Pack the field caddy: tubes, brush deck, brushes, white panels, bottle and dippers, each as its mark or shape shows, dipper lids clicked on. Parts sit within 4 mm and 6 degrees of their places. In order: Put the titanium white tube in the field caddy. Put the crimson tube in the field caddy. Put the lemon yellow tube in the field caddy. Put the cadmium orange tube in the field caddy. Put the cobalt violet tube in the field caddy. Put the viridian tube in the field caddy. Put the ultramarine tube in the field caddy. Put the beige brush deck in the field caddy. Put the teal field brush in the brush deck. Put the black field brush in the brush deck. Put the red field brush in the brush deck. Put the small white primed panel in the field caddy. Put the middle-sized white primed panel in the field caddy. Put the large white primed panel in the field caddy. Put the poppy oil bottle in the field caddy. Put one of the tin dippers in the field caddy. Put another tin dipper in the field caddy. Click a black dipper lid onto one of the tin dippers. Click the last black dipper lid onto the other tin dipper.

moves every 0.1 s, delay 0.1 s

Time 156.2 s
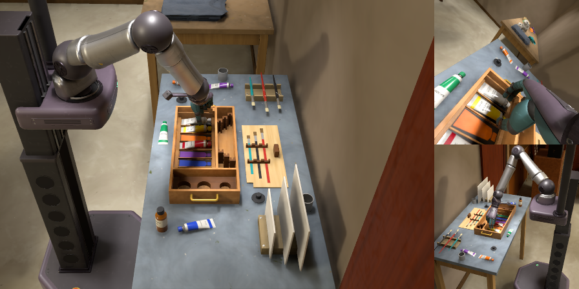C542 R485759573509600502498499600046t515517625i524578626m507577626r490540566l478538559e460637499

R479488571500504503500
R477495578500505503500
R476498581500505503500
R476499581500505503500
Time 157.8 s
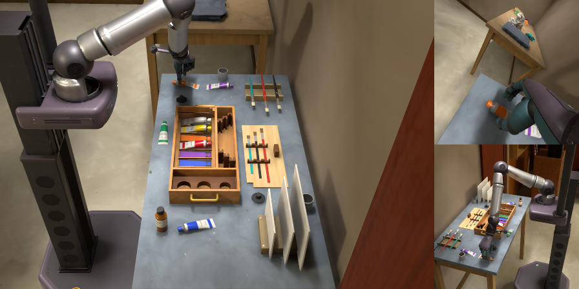C542 R465767646499600500513500599046t515516625i524578626m507577626r490540566l478539559e471647562

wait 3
R499510499
R499520499500499499500
R499521498
R500515499
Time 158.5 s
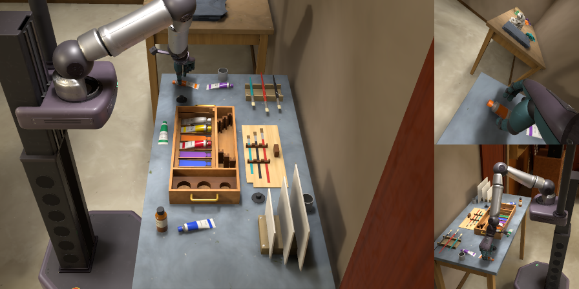C542 R465770646500600500513500599046t515516625i524578626m507577626r490540566l478539559e472650562

hold
hold
hold
hold
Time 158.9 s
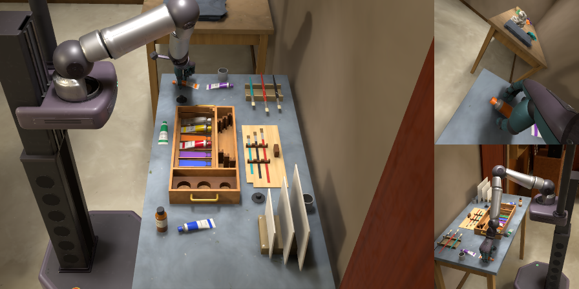C542 R465774646500600500513500599046t515516625i524578626m507577626r490540566l478539559e474655562

Rt500507500i500494500m500494500
hold
Rt500507500i500494500m500494500
Rt500506500i500494500m500493500
Rt500505500i500494500m500493500
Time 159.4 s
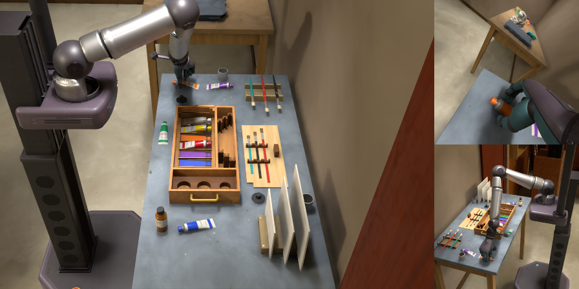C542 R465774646500600500513500599034t515523625i524572626m507572626r490540566l478539559e474655562

Rt500505500i500494500m500493500
Rt500501499i500494499m500498499
Ri500494500
Rt500505499i500498500m499496499
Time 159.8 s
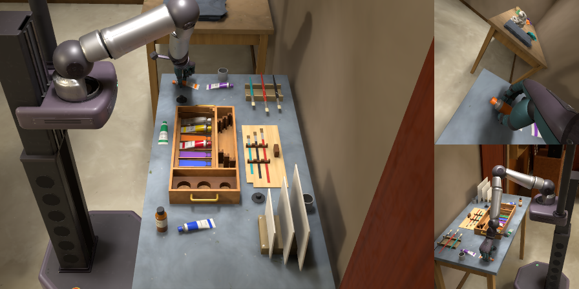C542 R465774646500600500513500599025t515526625i524566626m507566626r490540566l478539559e474655562

Rt501513497i499497499m499493498r500500498l501501499
Rt502519495i499494497m499491497r500500497l501501497
Rt502521494i499492497m500490496
Rr500500497l501500497
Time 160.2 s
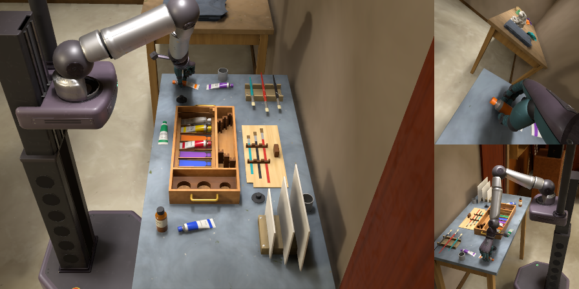C542 R465774646500600500513500599023t515527624i524564625m506565626r490540564l479539558e474655562

Rt501519495r500500497l501501498
Rl501501498
Ri498492498r500500497l500500498
hold
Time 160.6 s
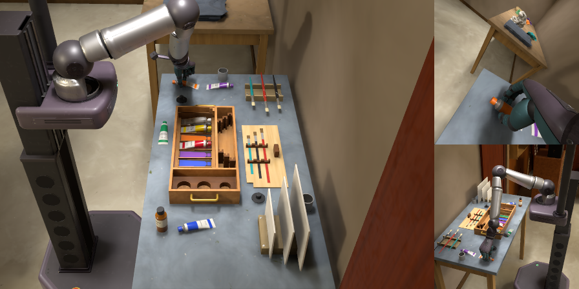C542 R465774646500600500513500599022t515527624i524564625m507565626r490540561l479540555e474655562

Rr500501497l500500498
hold
R499491497500501500500
R499476495500503500500r500501498l500501499
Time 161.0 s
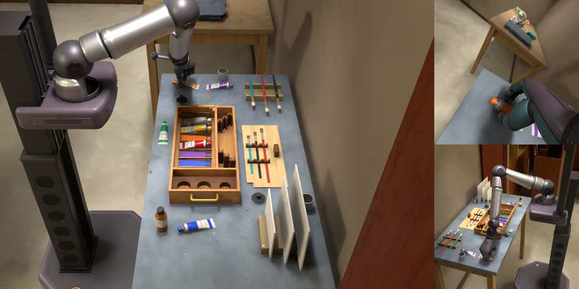C542 R465774646500600500513500599022t515528624i523564625m507565626r490541558l479540552e474655562

R502461487499512500500e486461491
R507450475497525500500e482451482
R512450462495538500500r499501499l500501499e477447480
R517455455493545501500e472447485
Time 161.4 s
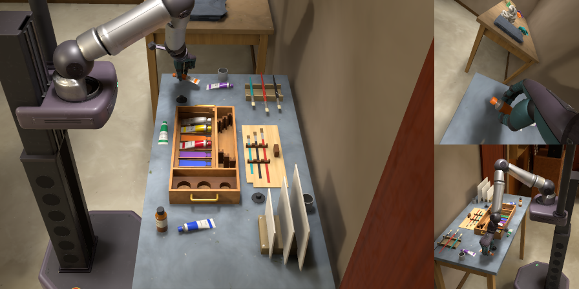C542 R466761641500600498530502595022t515528624i523564625m507565626r490542556l478541552e470644559

R521465453493548503500
R526475453493549505500
R531484453494550506500
R535491454495550507500
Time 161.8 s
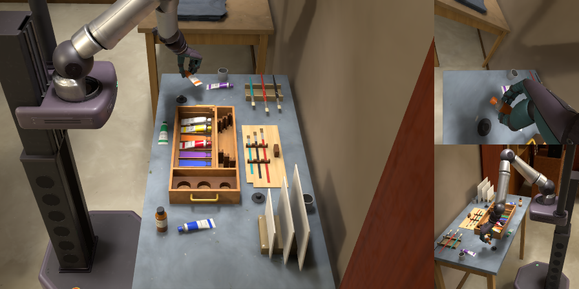C542 R474750626493600493575510566022t515528624i523564625m507565626r489543556l478542551e462629553

R536496454498550506500
R536499454500550504500
R532500453502549502500
R525499452503549499500
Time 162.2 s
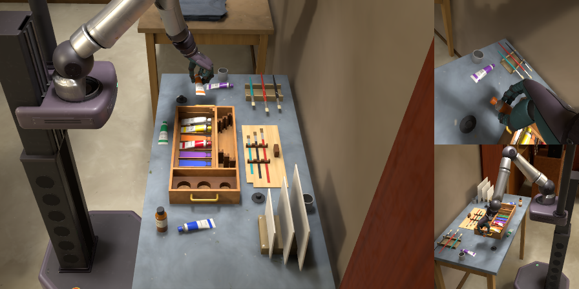C542 R485749611483599498598517514022t515528624i523564625m507565626r489543556l478542551e459625550

R517499450503549495500
R508499449502549492500
R499499447500548490500
R492499447499548490500
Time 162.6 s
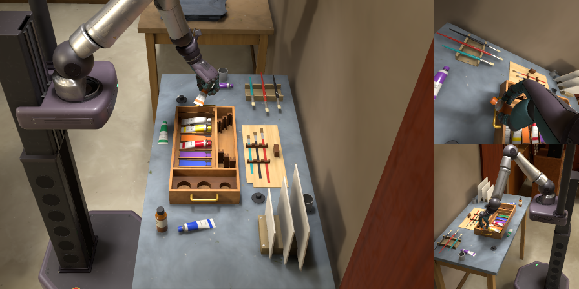C542 R491749595490599509591512460022t515528624i523564625m507565626r489543556l478542551e458623549

R488499446498548490500
R485499445497549490500
R485500445497549492500
R486502446497549494500
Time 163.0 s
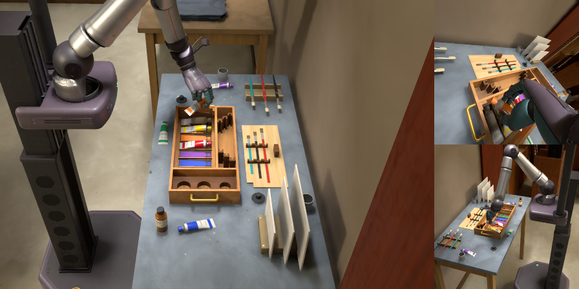C542 R488749577507599508556503417022t515528624i523564625m507565626r489543556l478542551e456622550

R490508451499544496500
R495514460500536498500
R498515472501525499500
R499510485501514500500
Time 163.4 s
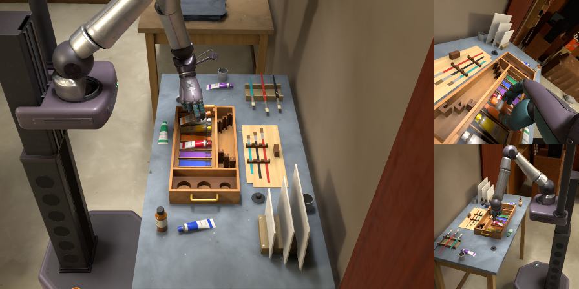C542 R486752562514599502512500401022t515528624i523564625m507565626r489543556l478542551e459624548

hold
hold
R499500499
hold
hold
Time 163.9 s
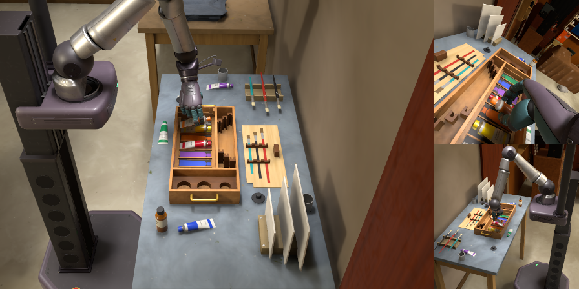C542 R486754560514599501503501400022t515528624i523564625m507565626r489543556l478542551e461626547

hold
R500511499498499501500
R501524500496499502500
R502535500496499502500
R501537500497499501500
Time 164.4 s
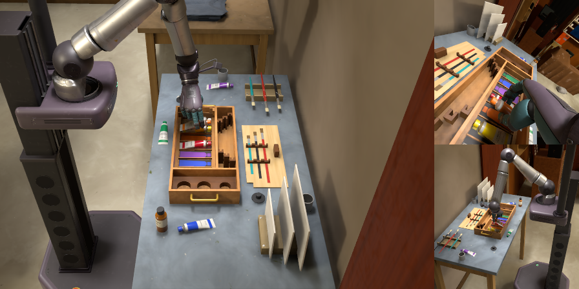C542 R487759560513599499504498400022t515528624i523564625m507565626r489543556l478542551e463629549

R499531499
R498521499
R499511499
hold
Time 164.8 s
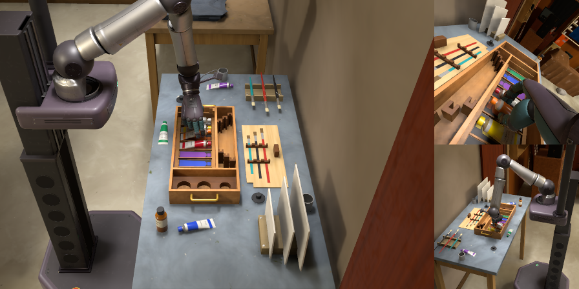C542 R487768560512599497505496400022t515528624i523564625m507565626r489543556l478542551e469639553

hold
Rt500518495
hold
hold
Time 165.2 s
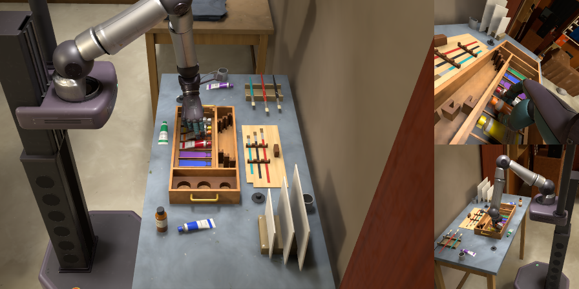C542 R487769560512599497505496400022t515528624i523564625m507565626r489543556l478542551e469640553

Rt500509498i500496499m500495499
Rt501500500i500501500m500499500
Rt501498500i500502500m500502500
Rt500497500i500503500m500503500
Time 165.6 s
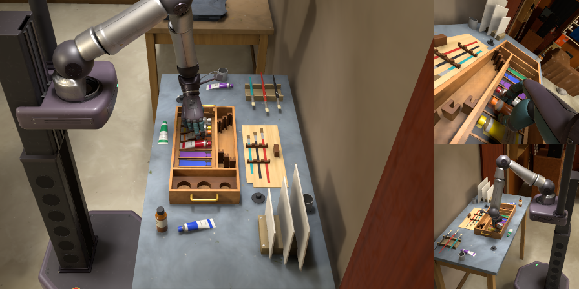C542 R487769560512599497505496400024t515526625i524565625m507566626r489543556l478542551e469640553

hold
Rt500499500i500502500m500502500r500500501l500500501
Rt500501500m500501499r500500503l500498504
Rr500499504l500499503
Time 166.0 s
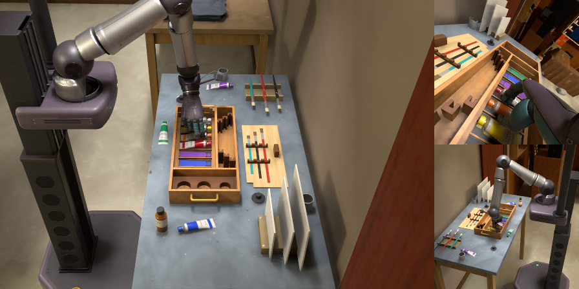C542 R487769560512599497505496400029t515524625i524568625m507569626r490542556l478542551e469640553

Rr500498507l501498505
Rm499500500r500499504l501500503
Rr500501504l500500503
Rr500500502l500500502
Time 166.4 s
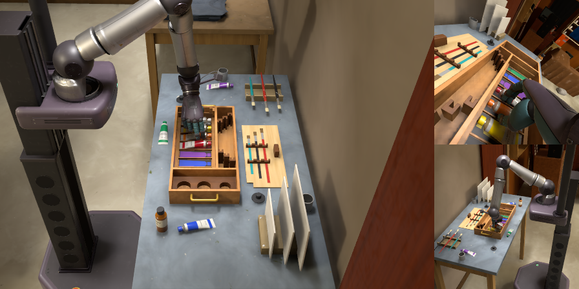C542 R487769560512599497505496400029t515525625i524568625m506569625r490541563l478540557e469640553

R498497499t500506500i500495500m500495500r500499503l501499503
R497484499
R496470502i500495500m500495500
R498462514502501500500t500504499m500498499
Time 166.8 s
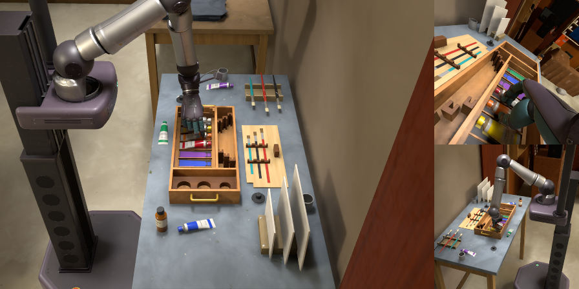C542 R486767560512599497505496400019t515530625i524564626m506565625r490540566l479539560e469638553

R502463529503501501500t501509497i499495498m500496498r500500498l500500498
R509474548505501502500t500501500i500499500m500499500r501500500l501500500
R515486562506501503500t500498501r500500501l500500501
R518495571507501503500r500500501l500500501
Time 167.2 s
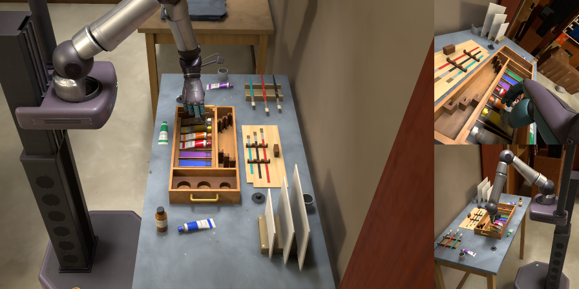C542 R488756571511599501504500400012t516535624i523561625m506562625r490540565l479539559e464631552

R519499574508501503500i500501500
R519499575508501503500
R519499574508502503500
R520499574508502503500
